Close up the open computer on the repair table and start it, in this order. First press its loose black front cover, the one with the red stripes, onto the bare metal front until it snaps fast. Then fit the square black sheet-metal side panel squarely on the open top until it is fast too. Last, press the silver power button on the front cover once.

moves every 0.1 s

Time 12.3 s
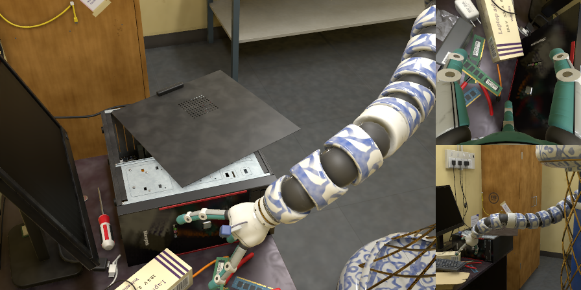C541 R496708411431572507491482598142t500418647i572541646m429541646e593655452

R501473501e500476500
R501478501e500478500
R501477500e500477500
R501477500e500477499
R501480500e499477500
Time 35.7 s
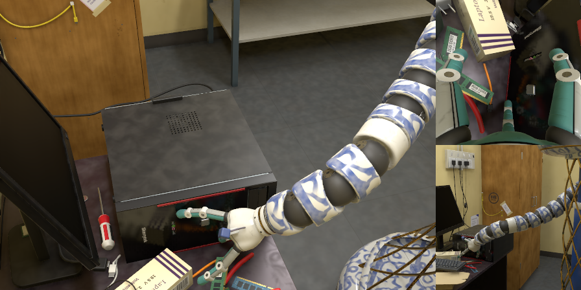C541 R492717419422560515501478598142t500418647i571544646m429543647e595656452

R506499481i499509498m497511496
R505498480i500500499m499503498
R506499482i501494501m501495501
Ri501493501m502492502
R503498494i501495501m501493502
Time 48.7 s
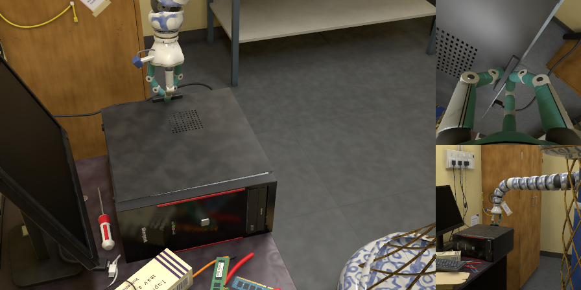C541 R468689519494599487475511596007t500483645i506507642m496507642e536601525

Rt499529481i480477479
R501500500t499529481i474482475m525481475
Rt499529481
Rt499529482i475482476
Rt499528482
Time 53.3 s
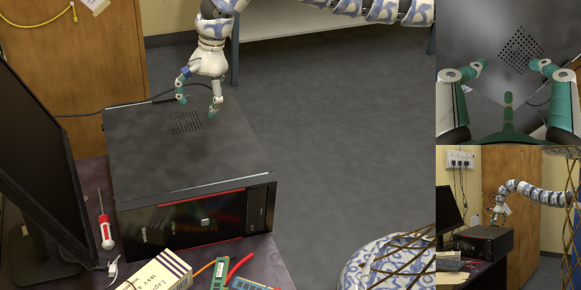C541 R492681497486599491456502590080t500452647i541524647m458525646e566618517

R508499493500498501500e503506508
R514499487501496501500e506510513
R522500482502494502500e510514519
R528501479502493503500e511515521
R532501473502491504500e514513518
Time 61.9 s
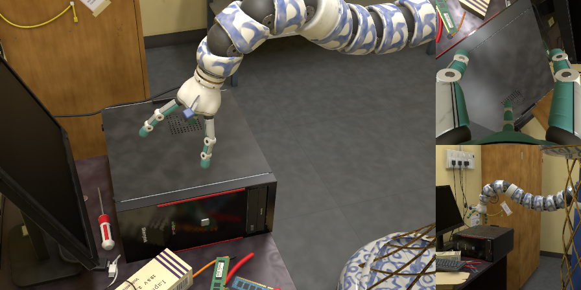C541 R481671453461592496436477574142t500420647i571541647m430541647e566626483

R523495433500502519500
R523502434500502518500
R523510434500502519500
R521517436500502519500
R520526438499502519500
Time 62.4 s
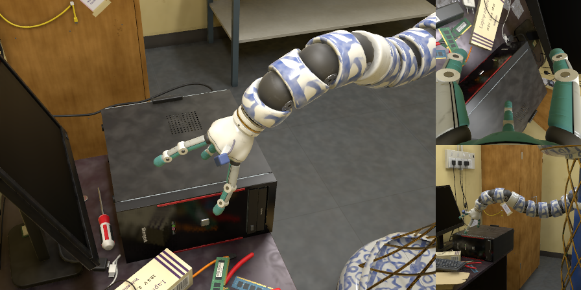C541 R490672422436577498449459576142t500418646i572541647m429541647e585636463

R516536445499502519500e544527461
R512547455500502519500e540530465
R507554469500502519500e533535473
R503559481500501518500e525536480
R500559491500500513500e515529488
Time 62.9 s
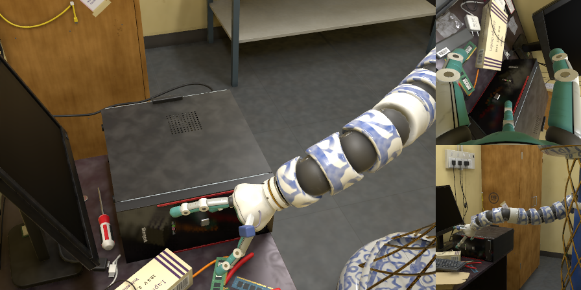C541 R493691404418557501465447577142t500418646i571541647m429541647e600649449

R497557499500499508500e503520492
R497542502e497511497
R497524504
hold
R499501501499500500500
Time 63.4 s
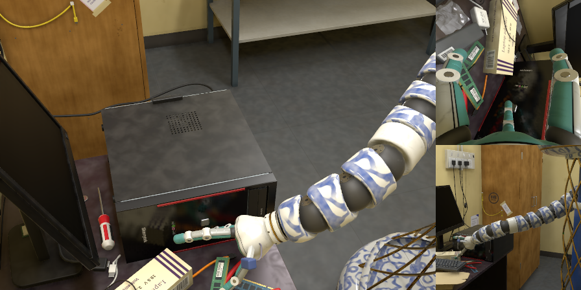C541 R492707404414551501468445577142t500418646i571541647m429541647e601654446

R500499500
hold
hold
R499500507
R497501514
R495501519
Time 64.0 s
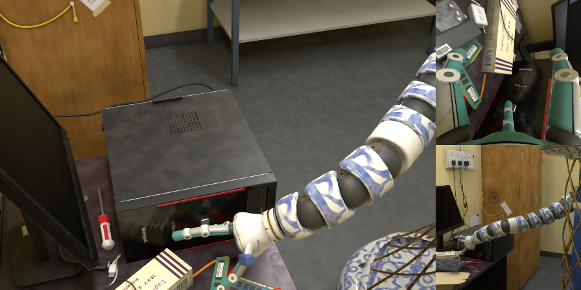C541 R491707406414551501468445577142t500418646i571541647m429541647e601655448

R496501519
R496501517
R497498514
R498499510
hold
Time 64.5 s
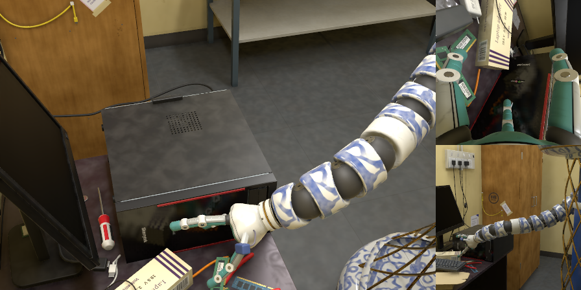C541 R490707412414551500468446578142t500418646i571541647m431536648e600660455

Rm498505498
Rm497507498
R500501503m496508497
Rm496509497
Rm495510496
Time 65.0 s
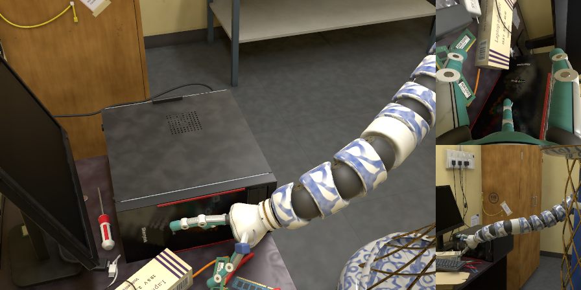C541 R490707412414551501468446578142t500418646i571541647m432537648e600660455

hold
Rm494511495
hold
R500500501m493512495
R504500488m493512495
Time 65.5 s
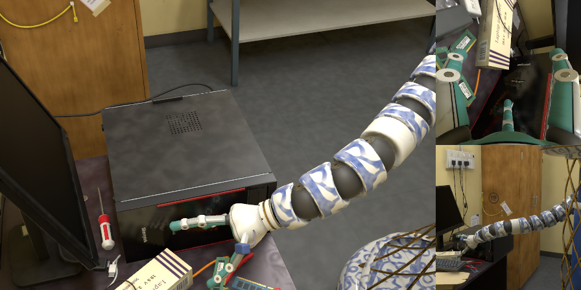C541 R490708411414551500468446578142t500418646i571541647m431538648e600660455

R509496476m492513494
R515479470
R520459471m497502498
R525447480m503494503
R528442487m504492504
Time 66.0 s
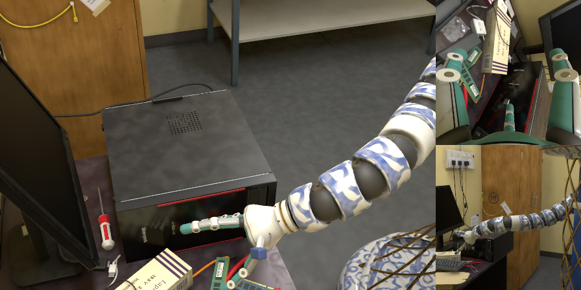C541 R497695401414551500468445577142t500417646i571541647m425546644e604655448

R531441492
R531446495m503496502
R522464499
R511482500
Re500496501
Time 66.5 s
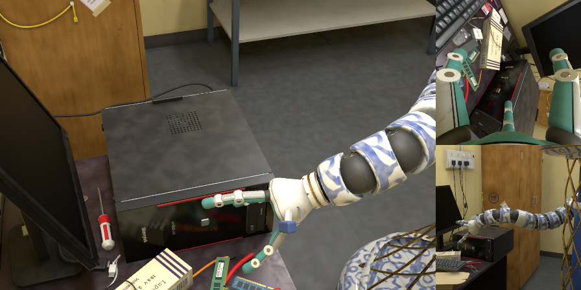C541 R507678399414551500468445577142t500418646i571541647m429541647e611654447

R501499500e498497502
Re498497503
hold
hold
hold
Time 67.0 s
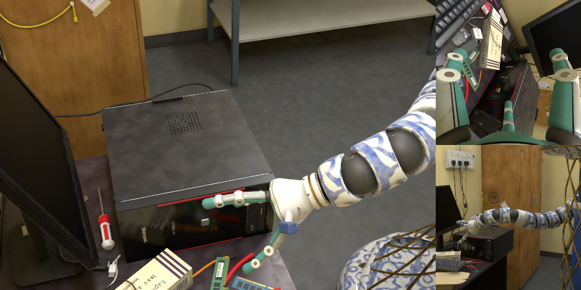C541 R507678399414551501468445577142t500418646i571541647m429541647e611653448

hold
hold
hold
hold
hold
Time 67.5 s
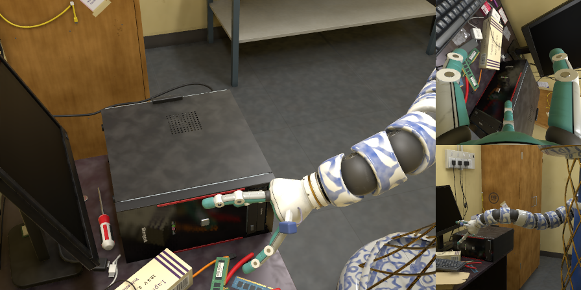C541 R507678399414551501468445577142t500418646i571541647m429541647e610653448

hold
hold
hold
hold
hold
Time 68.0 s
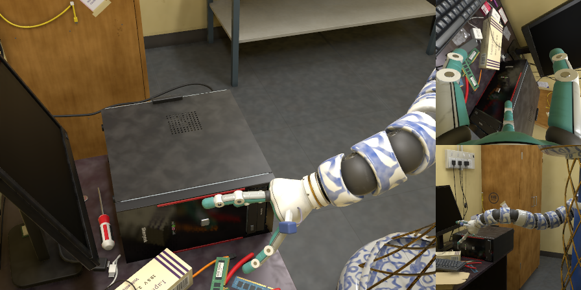C541 R507678399414551501468445577142t500418646i571541647m429541647e610653448

hold
hold
hold
hold
hold
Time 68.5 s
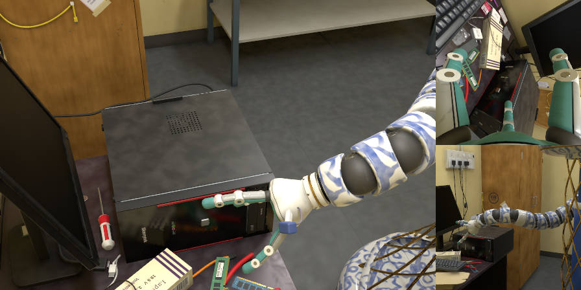C541 R507678399414551501468445577142t500418646i571541647m429541647e610653448

hold
hold
hold
hold
hold
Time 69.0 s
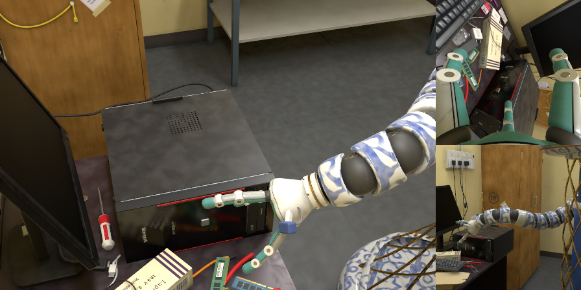C541 R507678399414551501468445577142t500418646i571541647m429541647e610653448

hold
hold
hold
hold
hold
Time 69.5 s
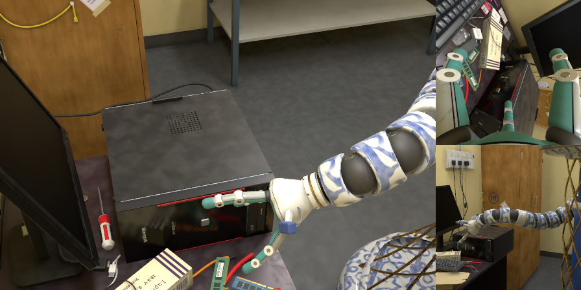C541 R507678399414551501468445577142t500418646i571541647m429541647e610653448

hold
hold
hold
hold
hold
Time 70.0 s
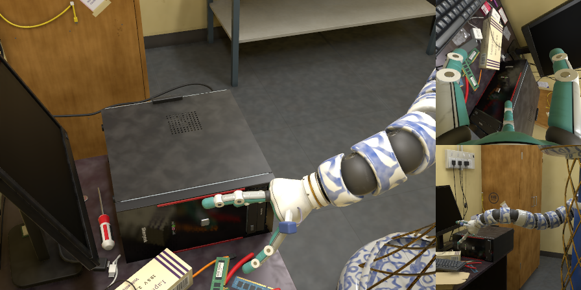C541 R507678399414551501468445577142t500418646i571541647m429541647e610653448

hold
hold
hold
hold
hold
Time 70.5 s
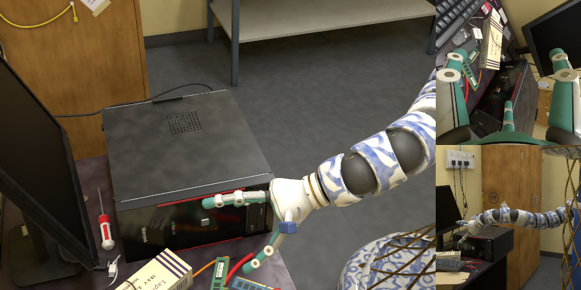C541 R507678399414551501468445577142t500418646i571541647m429541647e610653448

hold
hold
hold
hold
hold
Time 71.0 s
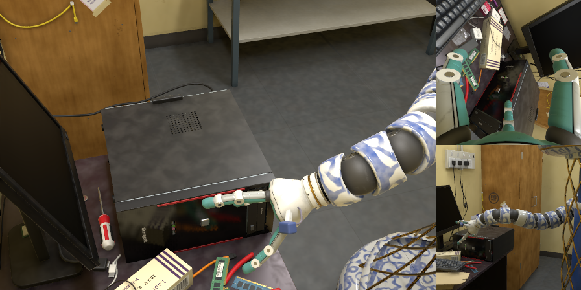C541 R507678399414551501468445577142t500418646i571541647m429541647e610653448

hold
hold
hold
hold
hold
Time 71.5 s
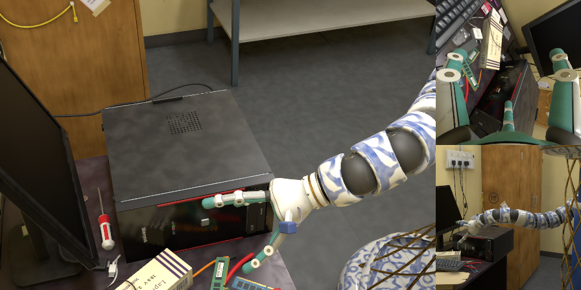C541 R507678399414551501468445577142t500418646i571541647m429541647e610653448

hold
hold
hold
hold
hold
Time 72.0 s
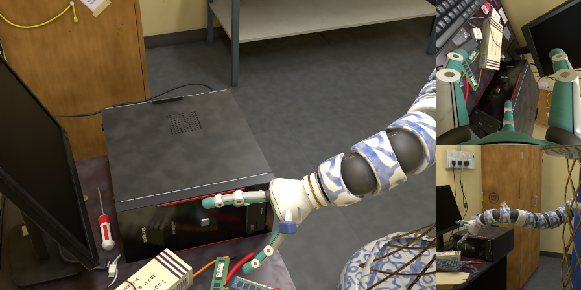C541 R507678399414551501468445577142t500418646i571541647m429541647e610653448

hold
hold
hold
hold
hold
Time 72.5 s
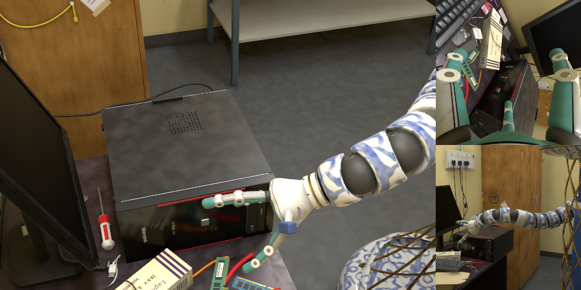C541 R507678399414551501468445577142t500418646i571541647m429541647e610653448

hold
hold
hold
hold
hold
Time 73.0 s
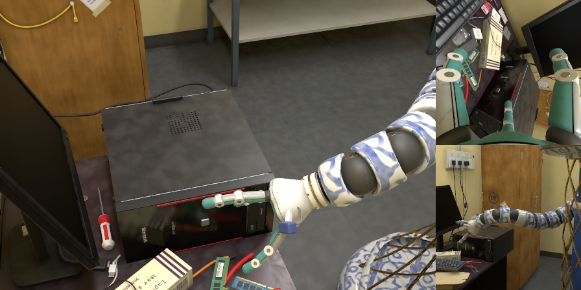C541 R507678399414551501468445577142t500418646i571541647m429541647e610653448

hold
hold
hold
hold
hold
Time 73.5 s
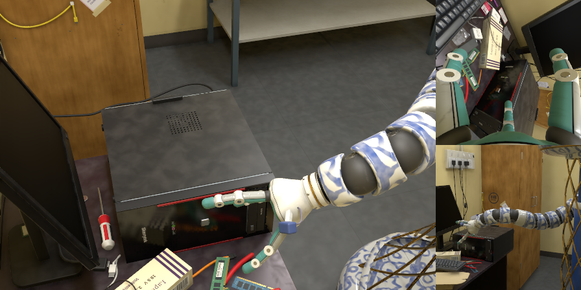C541 R507678399414551501468445577142t500418646i571541647m429541647e610653448

done
